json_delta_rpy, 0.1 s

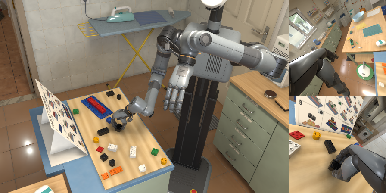R 344 -383 37, 0 1 -100, -5 -100 -1, 25, tips 17 27 123, 26 69 124, 6 69 125, -13 40 61. L 593 -44 538, 0 0 -100, -100 0 0, 96, tips 17 13 122, 29 -106 123, 6 -107 125, -18 -107 121. Camera 1415 114 1191, -75 -25 -62, -35 93 5

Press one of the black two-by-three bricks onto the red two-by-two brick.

{"right": {"position": {"x": -2.5, "y": -5.7, "z": 11.4}, "rotation": {"roll": -0.1, "pitch": -0.1, "yaw": -2.0}, "grip": 0.11}}
